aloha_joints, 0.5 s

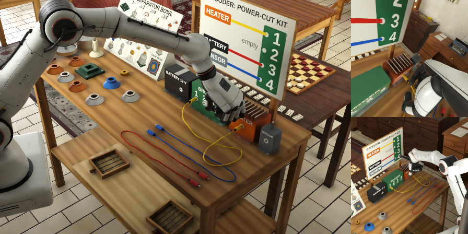R joints -3 36 81 -35 48 54, 789 21 93, -1 24 -97, 70 -69 -18, 11, tips 24 44 154, 25 90 156, 9 62 105, -14 57 94, -31 55 84. Torso joints 506. Base. Camera 235 -1037 951, 27 76 -59, 94 -34 0
[-0.058, 0.627, 1.414, -0.603, 0.830, 0.936, 0.08, 0.024, 0.044, 0.154, 0.025, 0.090, 0.156, 0.009, 0.062, 0.105, -0.014, 0.057, 0.094, -0.031, 0.055, 0.084, 0.506, 0.000, 0.000, 0.000]

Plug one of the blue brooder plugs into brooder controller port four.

[-0.009, 0.551, 1.506, -0.223, 0.846, 0.302, 0.08, 0.024, 0.044, 0.154, 0.025, 0.090, 0.156, 0.009, 0.063, 0.105, -0.014, 0.057, 0.093, -0.030, 0.055, 0.084, 0.506, 0.000, 0.000, 0.000]
